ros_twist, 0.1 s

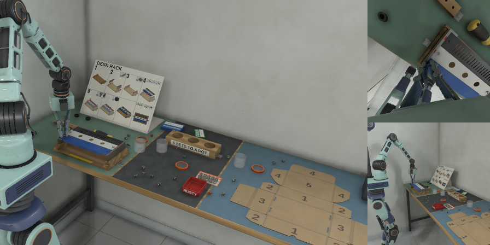R 429 126 88, 0 0 -100, 79 -62 0, 9. Base. Camera -780 -921 962, 83 33 -45, 41 -91 9

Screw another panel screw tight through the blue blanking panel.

twist: {linear: {x: 0.000, y: 0.000, z: 0.000}, angular: {x: 0.03, y: 0.00, z: -1.05}}
gripper: {position: 0.000}
cmd_vel: {linear: {x: 0.000, y: 0.000}, angular: {z: 0.00}}
